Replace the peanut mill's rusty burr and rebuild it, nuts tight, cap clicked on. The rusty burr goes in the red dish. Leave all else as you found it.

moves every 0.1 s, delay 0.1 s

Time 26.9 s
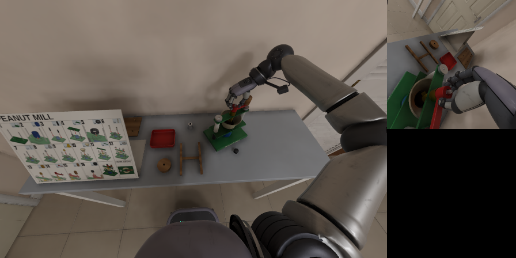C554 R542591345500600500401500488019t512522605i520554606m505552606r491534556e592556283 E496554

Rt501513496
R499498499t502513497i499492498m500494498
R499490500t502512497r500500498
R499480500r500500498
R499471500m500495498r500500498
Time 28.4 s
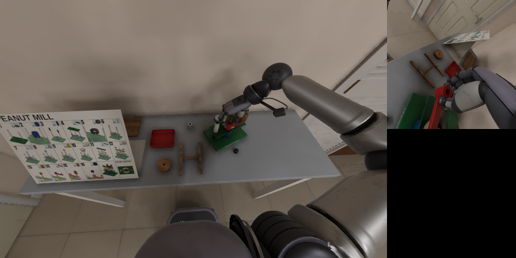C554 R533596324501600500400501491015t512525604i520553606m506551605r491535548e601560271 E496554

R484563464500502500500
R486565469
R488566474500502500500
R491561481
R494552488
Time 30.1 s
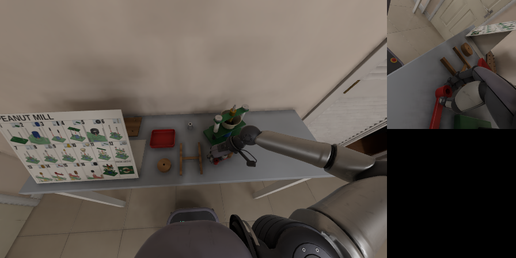C554 R526638307501600500400501494017t512524604i520554606m505552605r491536547e604571268 E496554

Rt500497500i500503500m500504500
Rt500496500i500504500m500505500
Rt501491500i500509499m500510500r500499503
Ri500507499r500499505
Rt500496500
Rt500499500r500500505
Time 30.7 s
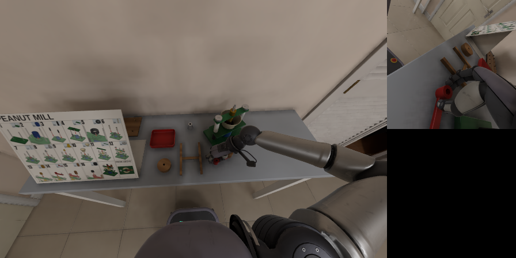C554 R526638307501600500400501494033t513516604i520563605m506561605r491534550e604571268 E496554

R499499500
R499494501
R499485501500501500500
R500468502500506500500
R500452504500513500500
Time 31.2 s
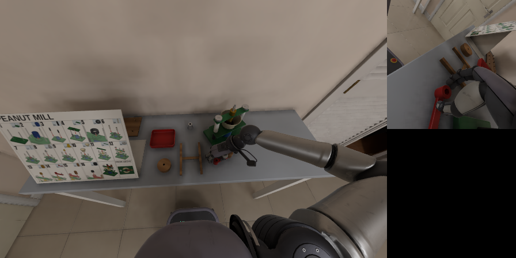C554 R526636307501600500400501494036t513515604i520564605m506563605r491534555e604571267 E496554

R503440508500522500500
R505434512500529500500
R508433519500534501500
R510434525500536501500
R512437532500537501500
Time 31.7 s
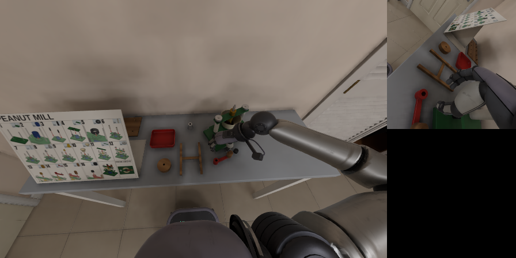C554 R528615311501600500402501522036t513515604i520564605m506563605r491534555e607568261 E496554

R515440537500538500500
R517445543500538500500
R519450548500538500500
R521457553500538501500
R522465555501536500500
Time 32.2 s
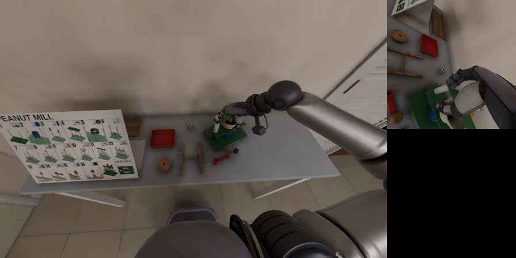C554 R533594324500600500422501563036t513515604i520564605m506563605r491534555e606562262 E496554

R520478549501527500500
R516491539501517500500
R510498525
R505501513
hold
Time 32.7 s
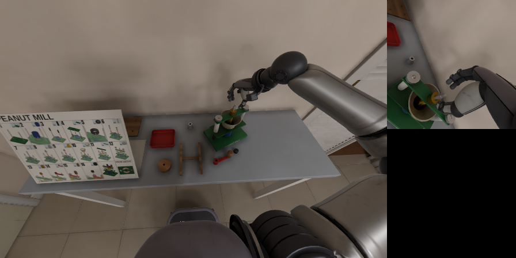C554 R541584343499600500452500588036t513515604i520564605m506563605r491534555e602556269 E496554

hold
hold
R499509499
R499519499
R499527499500501499500
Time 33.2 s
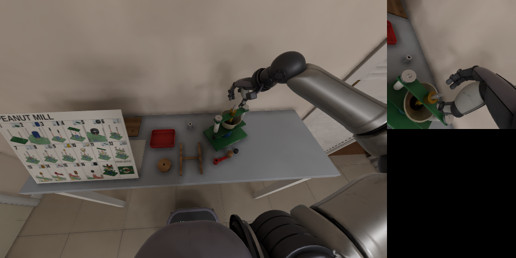C554 R542584345500600500453500588036t513515604i520564605m506563605r491534555e601556269 E496554

R499530499
R499528499
R499524499
R499516499
R499509499
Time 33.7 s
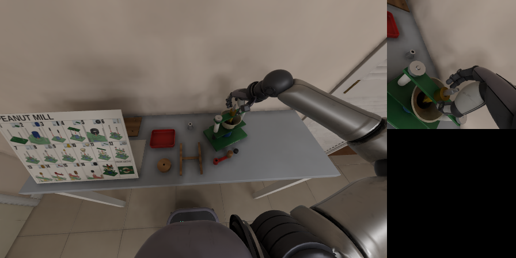C554 R542596344500600500454500589036t513515604i520564605m506563605r491534555e602559269 E496554

hold
hold
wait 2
Rt500505500i500496500m500495500
hold
Ri500496500
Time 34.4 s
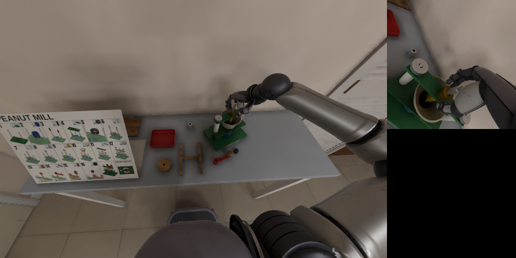C554 R542597344500600500454500589035t513516604i520563605m506563605r491534555e603559268 E496554

Rt500504500i500496500m500495500
Ri500496500
Rt500503500i500496500m500495500
Rt500503500i500496500m500495500
Rt500499500i500496500m499500500
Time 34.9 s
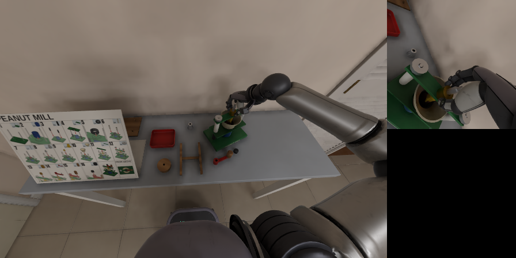C554 R542597344500600500454500589023t513521604i520557605m506556605r491534555e603559268 E496554

Ri500496500
Rt500501500i499501500m500499500
Rt500507499i499500500m500496499
Rt501511498i499498499m500494498r500500497
R499492500t500508498m500496498
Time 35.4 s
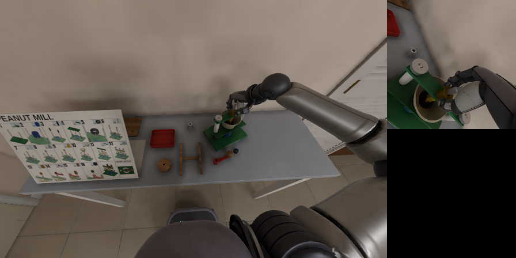C554 R542597344500600500454500589021t513521605i520555605m505554605r491534555e603559268 E496554

R499477500t500508498i500496499m500495498e499497501
R499462500r500500498e497493503
R499452500r500500498
R491457506500502500500r500500498
R478473518500506500500t500509498i499496499r500500498
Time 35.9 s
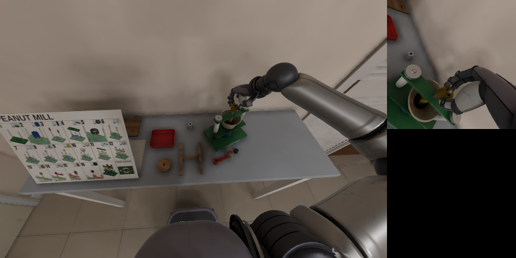C554 R542589344500600500454500589019t513522604i520555605m505554605r491534551e602558269 E496554

R463497525500511500500t500510498m500494498r500501498
R454520523500517500500t501511497i499495499r500501498
R451538515500521500500r500501498
R452549504501524500500r500501498e471495533
R455555496501525500500e471499532
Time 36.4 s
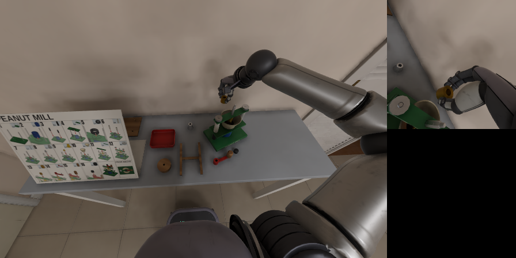C554 R530588352501600499468501595019t513523604i520554605m506554605r491535548e593550279 E496554

R458558490501525500500e469504533
R461560487501525501500
R464561485501525501500
R467562484501525501500
R470563484500525500500e455522534
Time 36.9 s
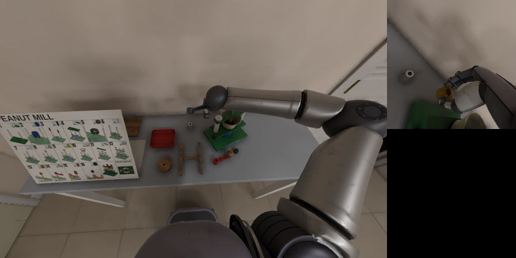C554 R514610349501600500501500600019t513523604i520555605m506554605r491536547e580551293 E496554

R474560485500522500500
R480554488500517500500
R487543492
R493531495501505500500
R497519497
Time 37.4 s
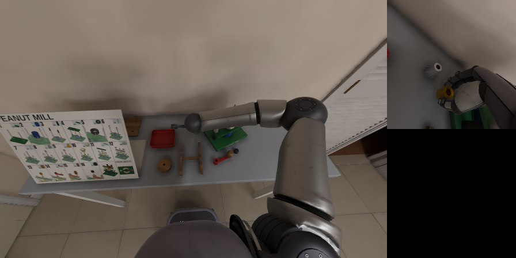C554 R505633344501600499528501596019t513523604i520555605m506554605r491536547e566559303 E496554

hold
hold
hold
hold
Rt500505499i500497499m500497499
Rt500501500i500501500m500500501
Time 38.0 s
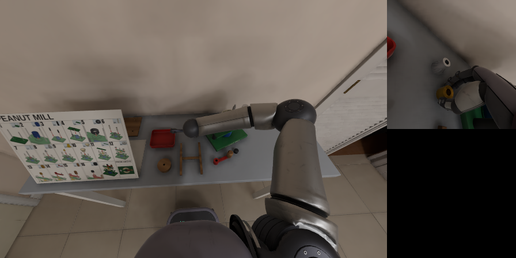C554 R504638343501600500529500596019t513523604i520554605m506554605r491536547e564562304 E496554

Rt500499500i500502500m500502500
Rt500498500i500503500m500503500
Rt500496500i500504500m500504499
Rt500492500i500508500m500509500r500499502
Ri500508500m500509500r500499504
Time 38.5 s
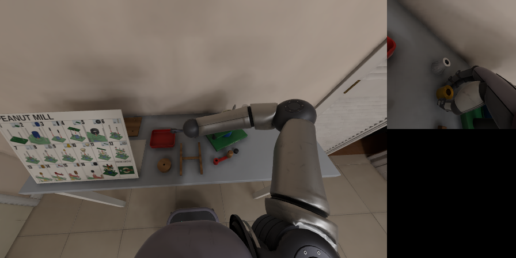C554 R504638343501600500529500596025t513520604i520558605m506557605r491536547e564562304 E496554

Rr500499504
Rr500499505
Rr500499504
R499497499r500499504
R499491499
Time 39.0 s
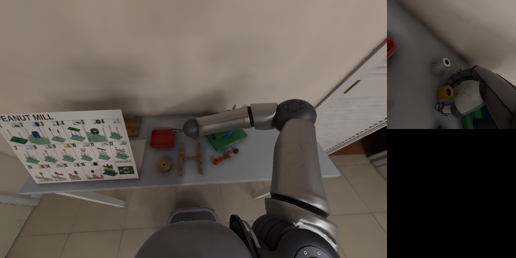C554 R504638343501600500529500596040t513513604i520565605m506566605r491534553e564562304 E496554

R499478499500503500500
R500462499500509500500e502484496
R501447499500517500500e500477495
R504438498500525500500e496474495
R507433497500530500500e494471494
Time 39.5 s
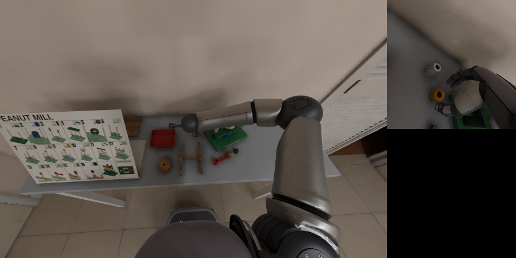C554 R504629343500600500536500593040t513513604i520565605m506566605r491534555e564557303 E496554

R510433495500533500500e493471493
R516434493500534500500e495466489
R522436490500534500500e496458483
R531442488500534500500e500451475
R540451485500533500500e505450469
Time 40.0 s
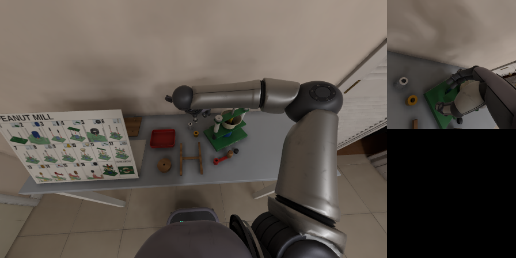C554 R509603342500600500572500569040t513513604i520565605m506566605r491534555e562545300 E496554

R544464483500529500500e510457467
R541477484500521500500e513467470
R531488488e512479477
R518495493499506499500
R508498497
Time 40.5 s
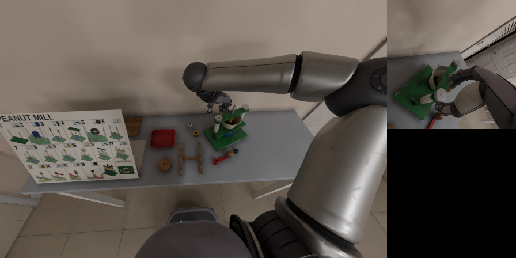C554 R524590337499600500591501540040t513513604i520565605m506566605r491534555e566529289 E496554

hold
R500499499500500500500
hold
hold
hold
